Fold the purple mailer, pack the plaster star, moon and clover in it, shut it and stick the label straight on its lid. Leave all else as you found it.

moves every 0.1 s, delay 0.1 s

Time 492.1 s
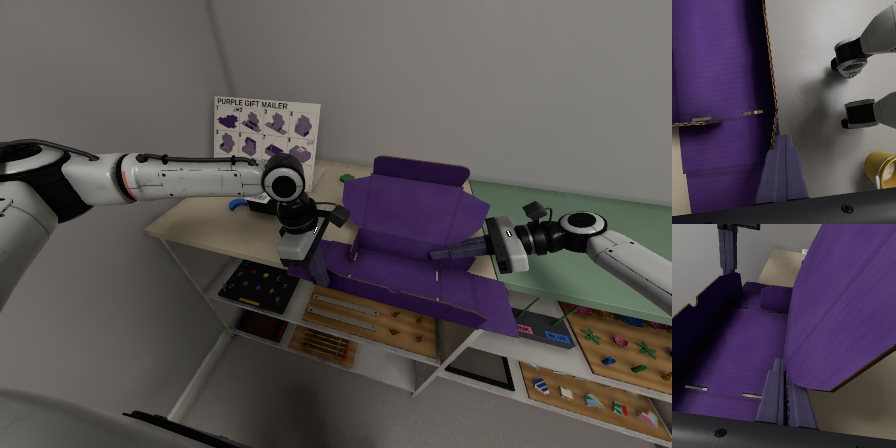C542 R560608340418551525529500596002e618564249 L495612322520598493472499404000e408539307 E515542

L529499519e530496511
L531500508499500501500
L530500498496500501500
L528500487494500501500
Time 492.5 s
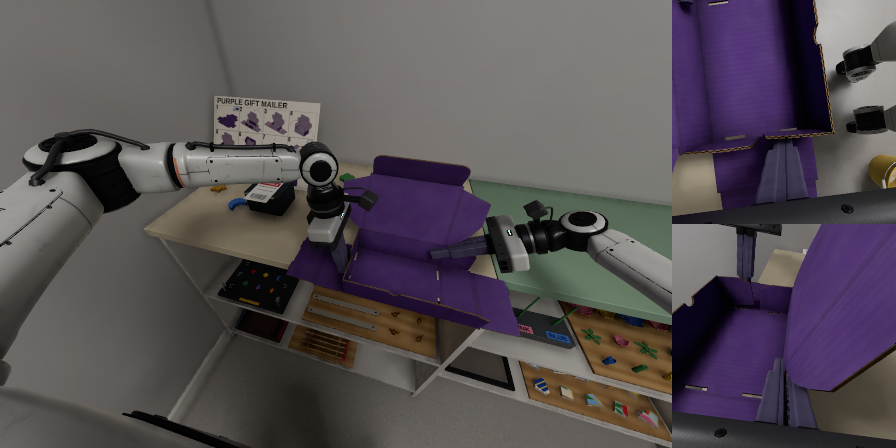C542 R560608340418551524528500596002e618564249 L507611328519598491472497404000e421538312 E515542

L524500478494501501500
L516502475495501502500
L509504478496500501500
L504503487497500500500
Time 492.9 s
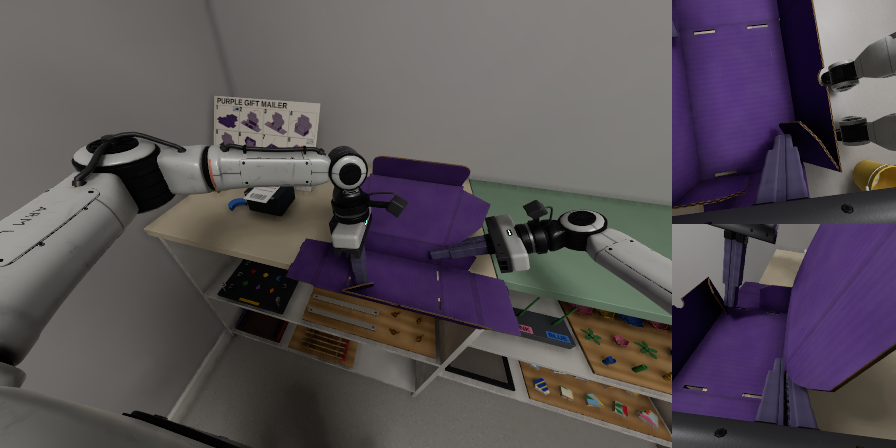C542 R560608339417551523527500596002e617563249 L516611319516597483471488405000e432539314 E515542

L500500499
L494498516503500499500
L486497529506499498500
L478497527508499498500e477493496
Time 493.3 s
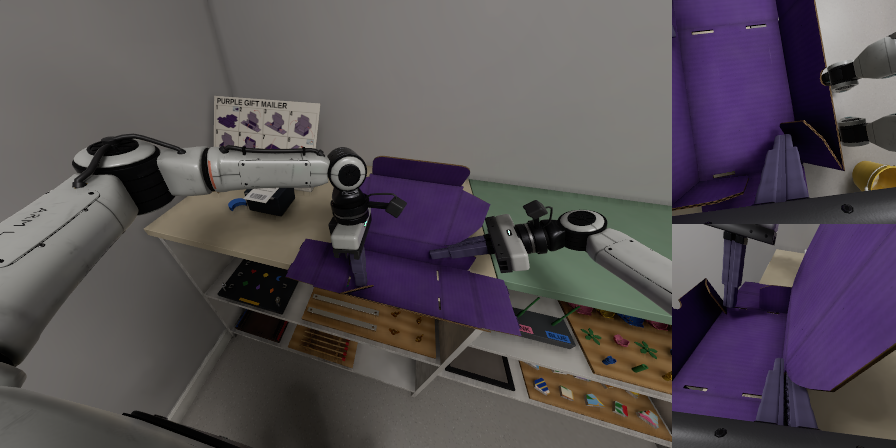C542 R560608340417551523527500596002e617564249 L515611321517597484471489405000e432540314 E515542

L471499520508499496500e466494493
L460499513505499489500e441502483
L453498509503499484500
L468498504501499488500
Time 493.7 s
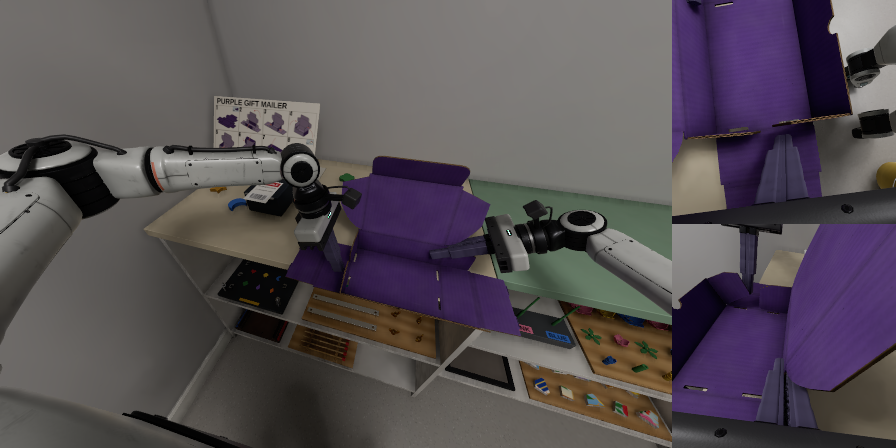C542 R560608339417551523527500596002e617563249 L500610330529596494473502404000e414538310 E515542

L490499501500500496500
hold
hold
hold
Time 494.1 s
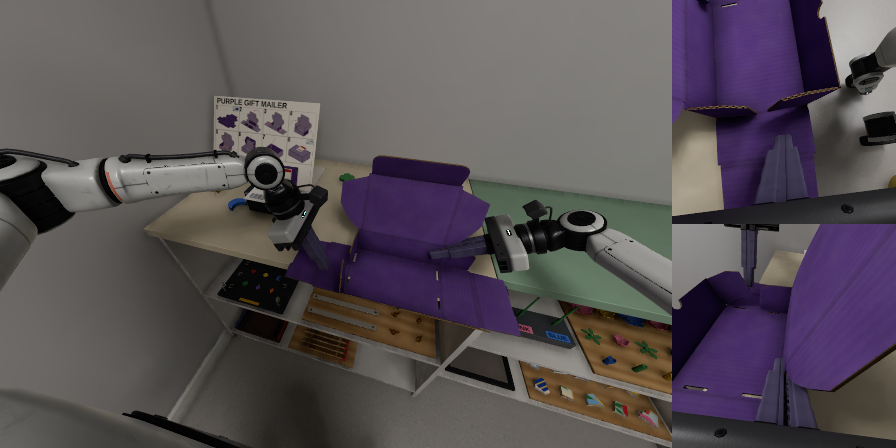C542 R560608339417551523527500596002e617564249 L494610330536593495473505404000e402541304 E515542

hold
hold
L501501501
hold
L500501500
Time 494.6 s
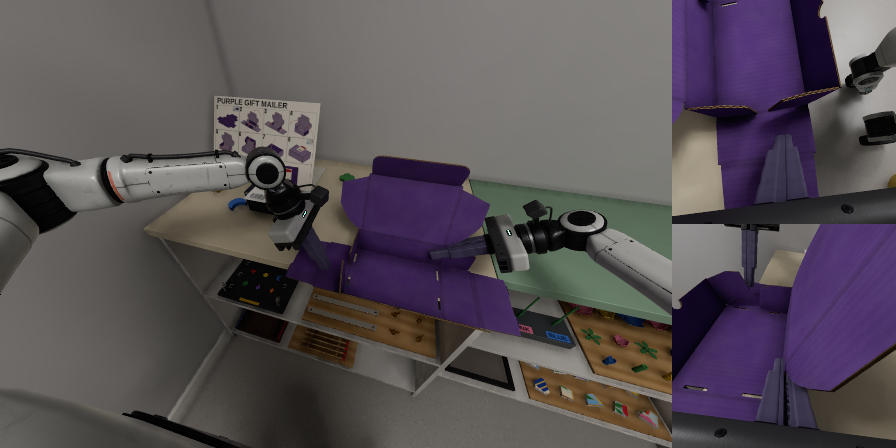C542 R560608339417551523527500596002e617564249 L495610330535593494473505404000e402541304 E515542

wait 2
L479501496500500494540
L457502491500500489540
L447502489500499487540
L449502489500500487540
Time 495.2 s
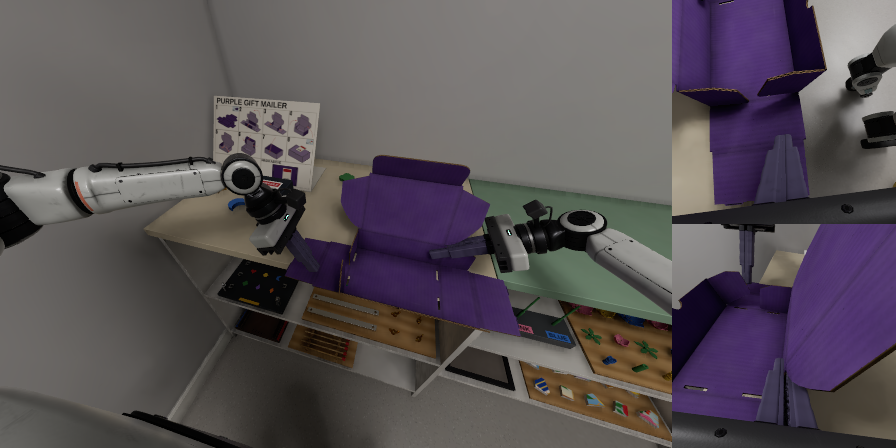C542 R560608339417551523527500596002e617564249 L485611328543590495474507404000e391543296 E515542

L453503489500500487540
L458507490499500488540
L474517492498500491540
L492528495498501493540
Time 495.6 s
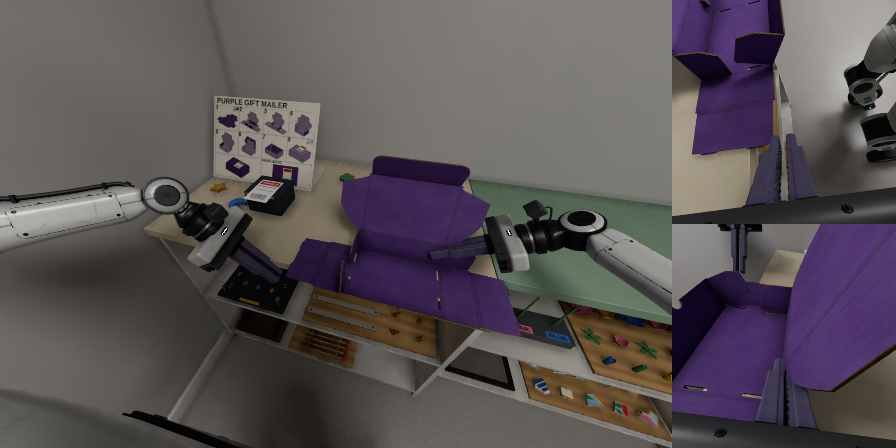C542 R560608339417551523527500596002e618564249 L467612324558581495476512404008e373543274 E515542

L505534496497502495540
L512534496497501497540e509509515
L520524495498500499526
L524508494500500500500
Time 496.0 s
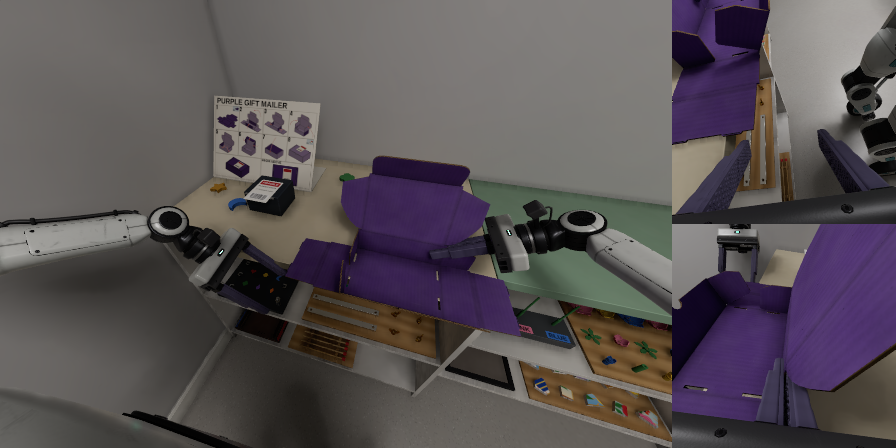C542 R560608339417551523527500596002e618564249 L465626321567574491476510403099e374547275 E515542

L518479495503499500500
L510452499506497501500
L516444502507495504500
L526449503508492507500
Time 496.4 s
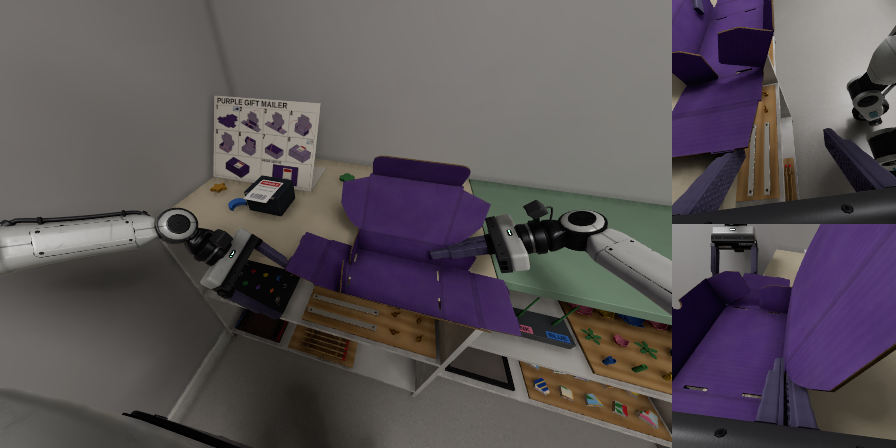C542 R560608339417551523527500596002e617564249 L472618320567574496478514403105e374545275 E515542

L534462500509489508500
R500502500500500499500 L538475495509486509500
L538488492508485511500e535492545
R500502500 L536499491507485515500
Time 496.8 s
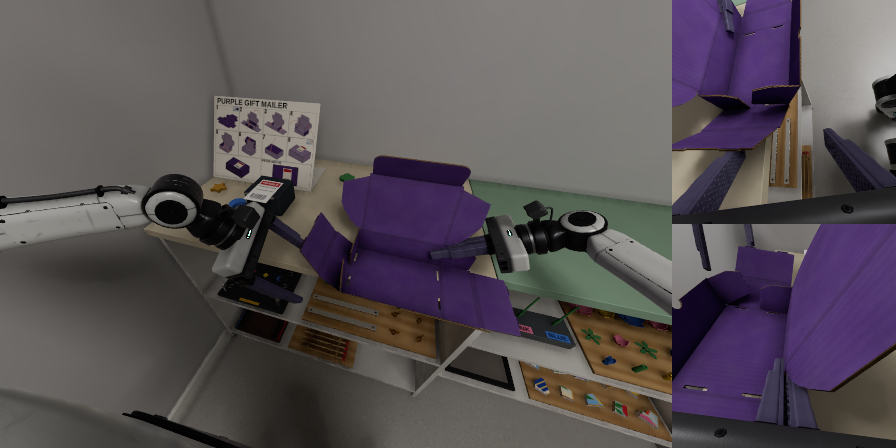C542 R560608340417551524528500596002e618564249 L486601319556582516491525403105e378542282 E515542

L532506492507485517500
L527509495509485518500
L523507502509487514500
L521503512507492505500
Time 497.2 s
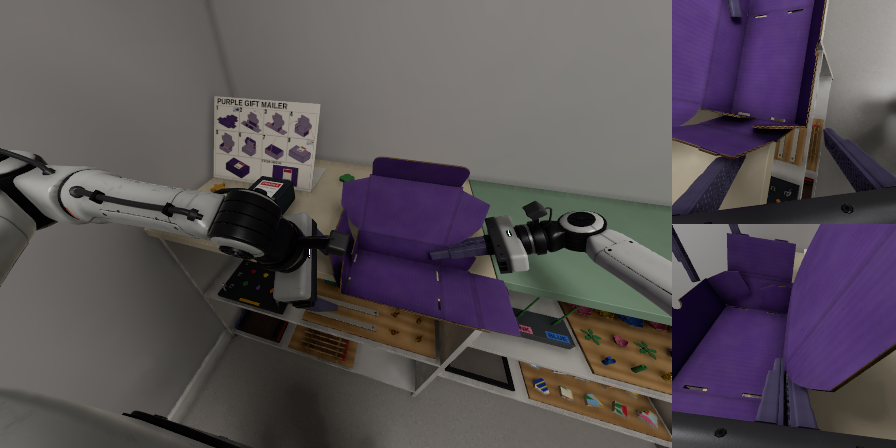C542 R560608339417551524528500596002e618564249 L500602316528589537505537407105e407539307 E515542

L520498520505495497500
L520494522504497492500
L522493516502499493500
L522495507499499497500
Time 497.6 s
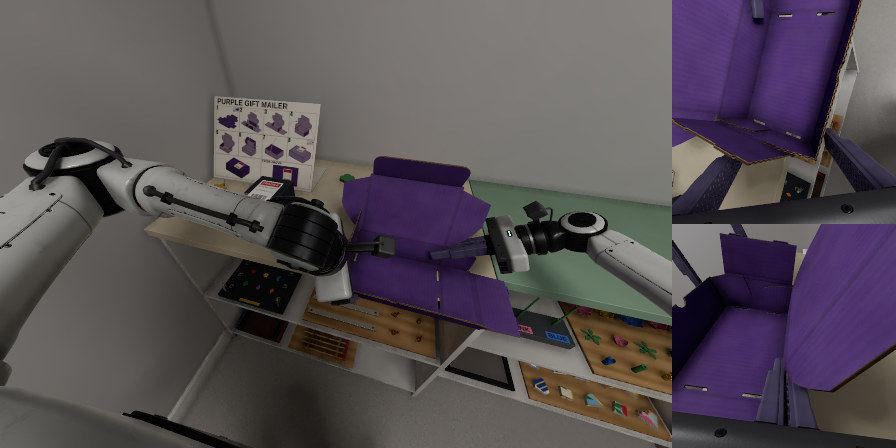C542 R560608340418551524528500596002e618564249 L509601323524585547515545412105e420539312 E515542

L521499501496501504500
Re499501501 L517505500493503511500e533489506
L516510500489506515500
L520513499486508516500
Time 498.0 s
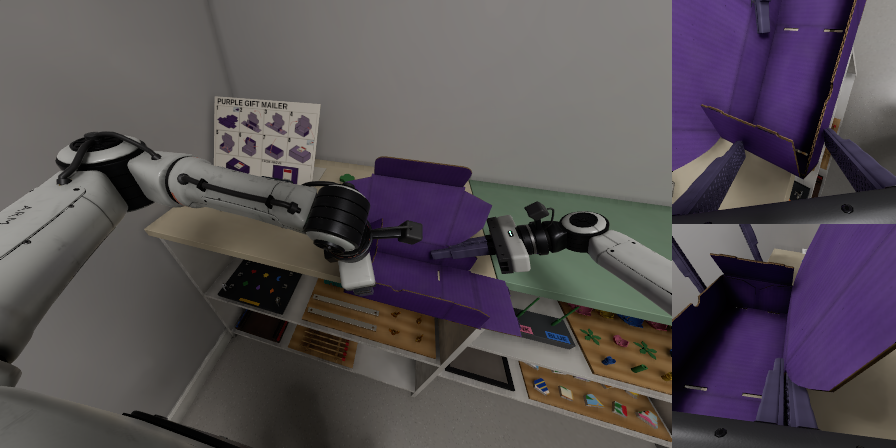C542 R561608340418551525529500596002e618564249 L516601324519588543512541410105e431537314 E515542

L519515499485510515500
L509517501484512513500
L499519504483514510500
L493520505482516507500
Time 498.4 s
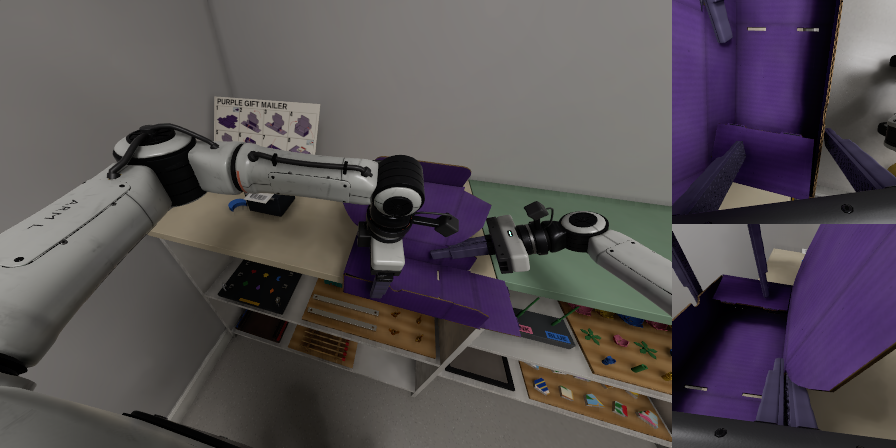C541 R560608340418551525529500596002e617564249 L523606324502598521491521403105e446537314 E515542

L493521503485515504500
L495522501
L495519501498502500500
L496512501
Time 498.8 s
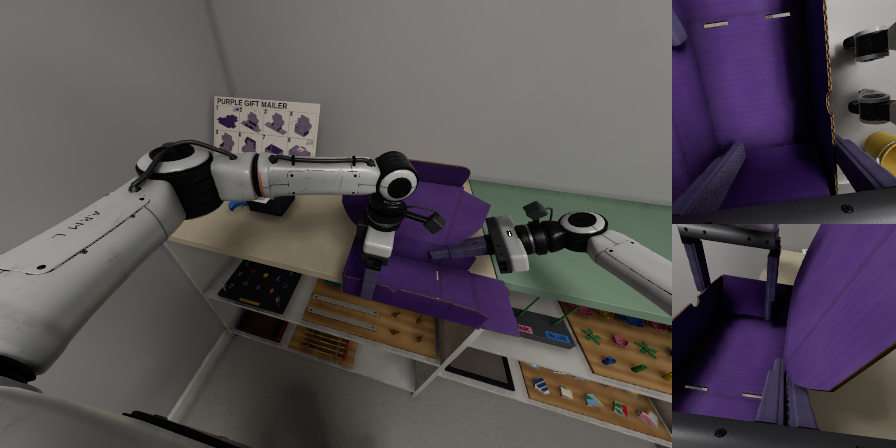C542 R560608340418551525529500596002e618564249 L521614326497600501472500404105e449542314 E515542

L494505501
L488502503
L483500506
L481500506
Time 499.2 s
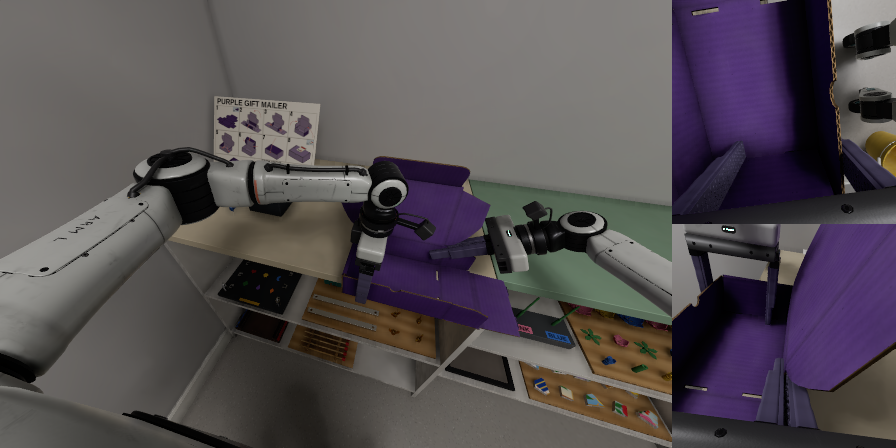C542 R560608340418551524528500596002e617564249 L518617326497600501472500404105e446544314 E515542

L480502507
L478503507
L480503506
hold
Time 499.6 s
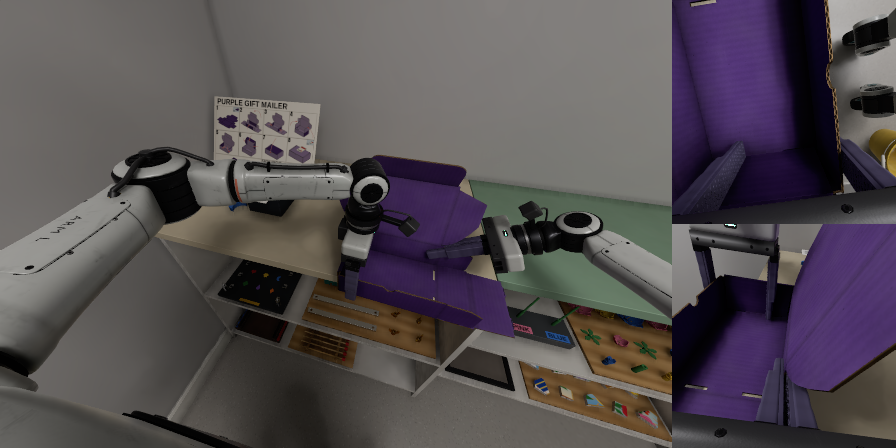C542 R558608340418551525529500596002e618564249 L513617328500600501469501405105e439544314 E515542

hold
hold
L497501502
L503500501499496503500
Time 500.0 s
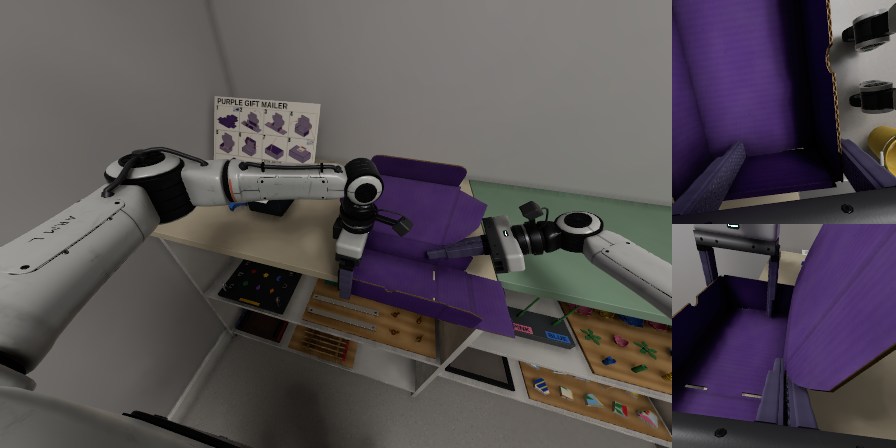C542 R558608340418551525529500596002e618564249 L510617328498600501470501405105e438544314 E515542

L509498499499496505500e519494500
L508490498496497509500
L504481498492498512500
L500475497485500511500
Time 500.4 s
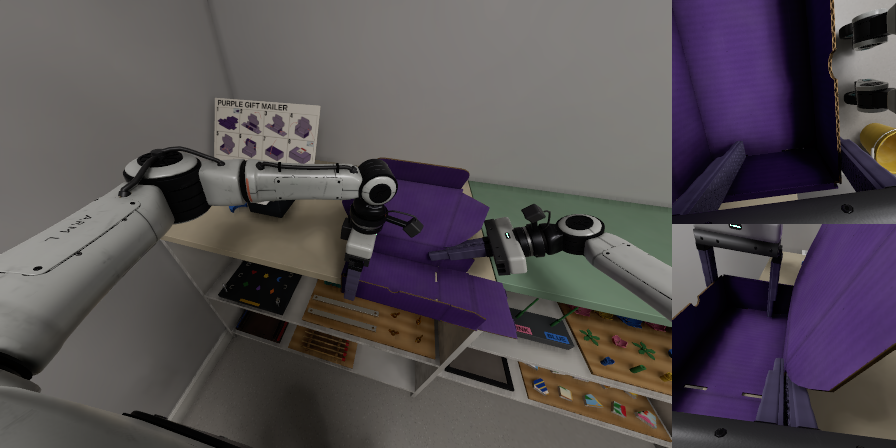C542 R560610340417551525528500596002e617565249 L513617328491600498472496404105e445544314 E515542

L499472498480501509500
L499476501480502507500
L500482505483504506500
L500491509491506503500
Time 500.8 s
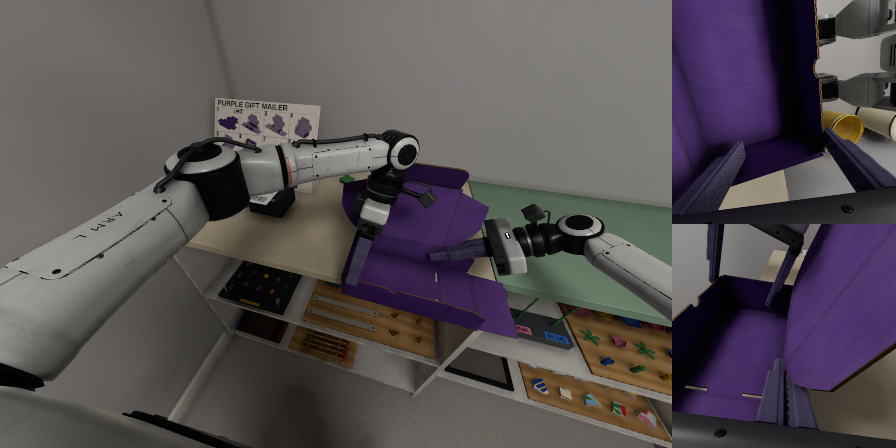C542 R560610340418551524528500596002e617565249 L512606327476593473473467410105e461541312 E515542

L500499511500507500500
L499507509507505498500
L500511505510501496500
L500512502508499497500
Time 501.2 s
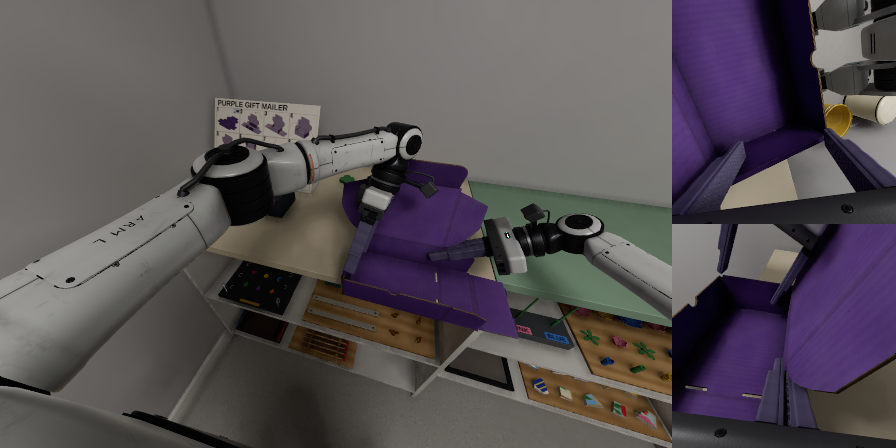C542 R560610340418551524528500596002e617565249 L512604331473592471466463414105e467540310 E515542

L500511500505499498500
L500514500
L500517501503500498500
hold
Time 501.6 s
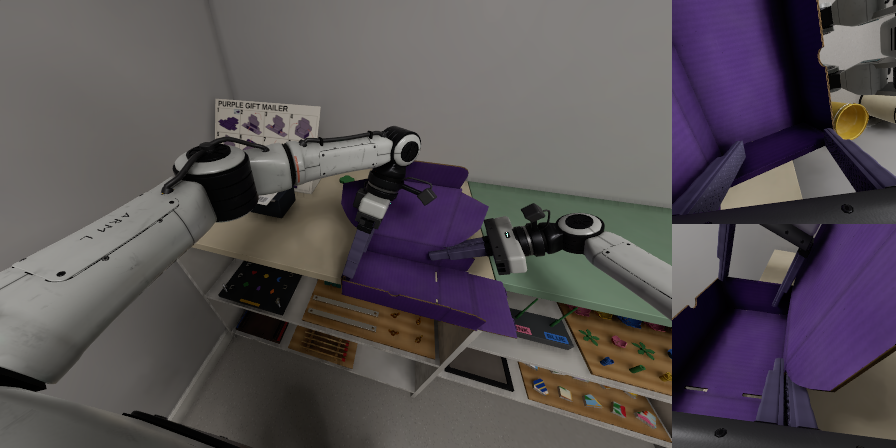C541 R560609340418551525528499596002e617565249 L512606331475594477465470411106e463541312 E515542

hold
L501516502
hold
hold
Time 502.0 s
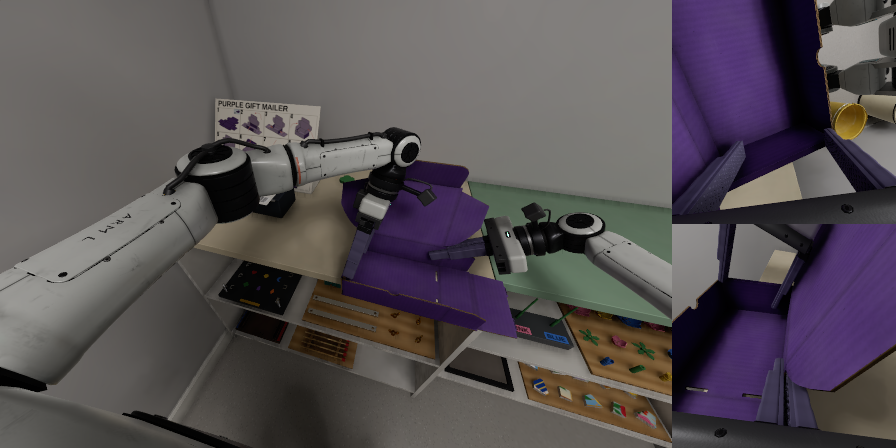C541 R560609340418551525528499596002e617564249 L512607331475594477465469412106e463541312 E515542

L501505501502499499500
L502496499500499499500
L504492489500496494500
L506491479500493489500
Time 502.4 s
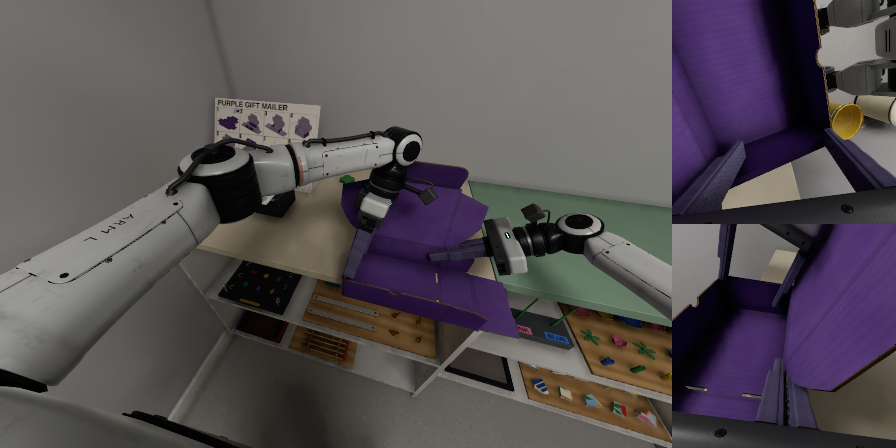C542 R560610339417551523527500596002e617564249 L512606330474593475466467412105e464541311 E515542

L507497473500491484500
L510503471502491480500
L513508476504493477500
L515513482506495475500e449519496
